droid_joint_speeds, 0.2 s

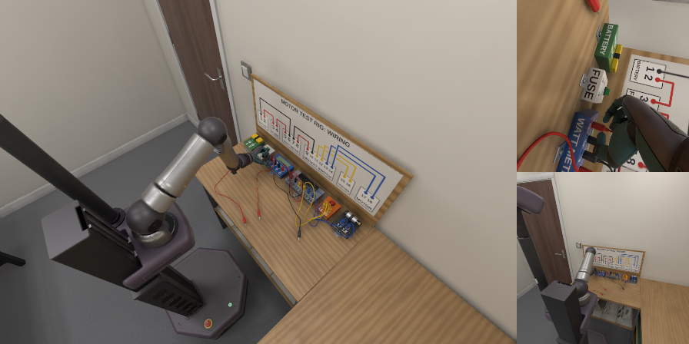R joints -10 69 13 94 21 -53 -89, 677 122 877, 66 -56 -50, 65 76 1, 9, tips 17 30 107, 17 65 108, 7 44 74, -10 41 64, -22 40 57. Torso joints 778. Base. Camera 174 -523 1862, 33 50 -80, 78 -62 -7

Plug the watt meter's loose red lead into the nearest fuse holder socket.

[-0.11, -0.28, 0.31, 0.25, 1.39, -0.25, -0.21, 0.90, 0.000, 0.000, 0.000, 0.000, 0.000, 0.000, 0.000, 0.000, 0.000, 0.000, 0.000, 0.000, 0.000, 0.000, 0.000, 0.001, 0.000, 0.000, 0.00]
